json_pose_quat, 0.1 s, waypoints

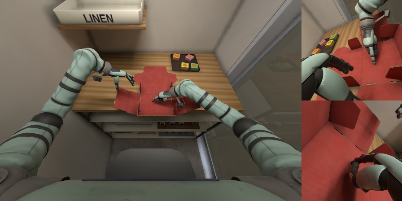R 463 -67 824, 2 9 -100, 28 95 10, 0, tips 27 66 79, 24 92 102, 5 34 53. L 470 136 968, -22 -14 -97, -52 86 0, 76, tips 13 4 105, 18 -82 106, 3 -87 106. Base. Head 0 52. Camera 112 1 1389, 54 0 -84, 0 -100 0
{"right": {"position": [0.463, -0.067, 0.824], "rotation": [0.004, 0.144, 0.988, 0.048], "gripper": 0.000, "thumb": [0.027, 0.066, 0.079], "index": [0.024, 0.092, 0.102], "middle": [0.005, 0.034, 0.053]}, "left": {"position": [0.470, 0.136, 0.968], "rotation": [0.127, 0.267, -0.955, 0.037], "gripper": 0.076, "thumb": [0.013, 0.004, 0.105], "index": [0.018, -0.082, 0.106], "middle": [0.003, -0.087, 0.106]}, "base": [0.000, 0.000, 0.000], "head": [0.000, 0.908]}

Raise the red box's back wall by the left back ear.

{"right": {"position": [0.463, -0.071, 0.814], "rotation": [0.003, 0.144, 0.989, 0.025], "thumb": [0.027, 0.067, 0.079], "index": [0.023, 0.074, 0.106]}, "left": {"position": [0.500, 0.103, 0.961], "rotation": [0.099, 0.186, -0.977, 0.027], "gripper": 0.063, "thumb": [0.013, -0.002, 0.104], "index": [0.018, -0.078, 0.105], "middle": [0.003, -0.074, 0.106]}, "base": [0.001, 0.000, 0.000], "head": [0.007, 0.905]}
